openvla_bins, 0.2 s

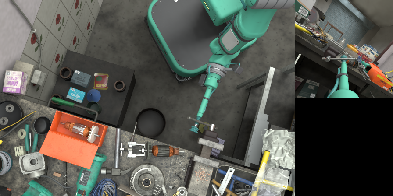R 153 112 949, -37 92 -11, -66 -34 -67, 40. Camera 1007, 0 -13 -99

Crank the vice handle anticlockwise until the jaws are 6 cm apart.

152 131 101 128 128 128 255
